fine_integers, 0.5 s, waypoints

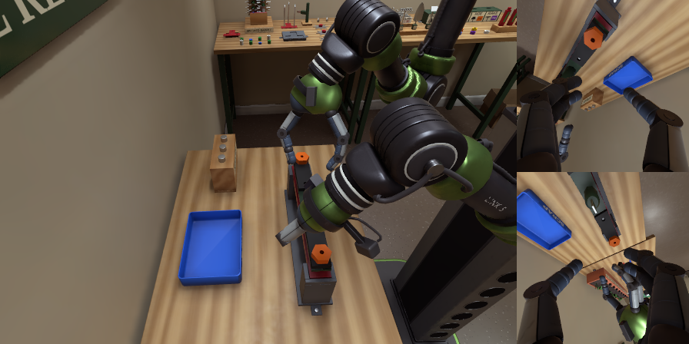R 419 50 325, 4 42 -90, -93 35 12, 59, tips 0 -39 146, 12 38 147, -12 38 147. L 444 167 282, 16 -40 -90, 82 56 -11, 59, tips 0 39 145, 12 -38 147, -12 -38 147. Base. Camera 513 455 684, 2 -72 -69, -100 1 -3
41949,5000,32473,-15739,23434,4889,5929,0,-3859,14570,1151,3780,14681,-1151,3780,14681,44369,16681,28162,12685,24749,-4151,5936,0,3872,14530,1152,-3774,14655,-1151,-3774,14655,0,0,0

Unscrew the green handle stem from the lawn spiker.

40806,341,27706,-22221,22149,19,5956,0,-3888,14572,1151,3757,14713,-1151,3757,14713,40766,14930,24439,18304,23483,-2884,5979,0,3959,14517,1152,-3846,14661,-1151,-3846,14661,3,9,2
